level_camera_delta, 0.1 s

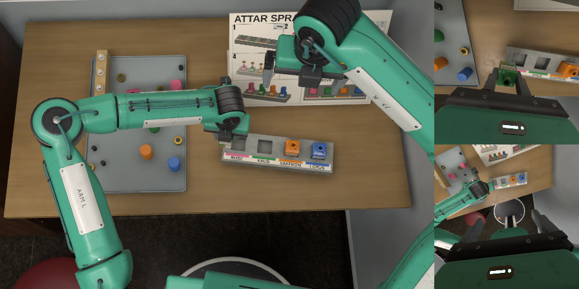R 148 783 376, -1 100 0, 99 1 -11, 110. L 23 1230 436, -1 100 -1, 99 1 -14, 38. Base. Camera 1344, 0 95 32, 100 0 0

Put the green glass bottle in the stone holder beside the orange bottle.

R500500500 L562500500501499499488 B500500500
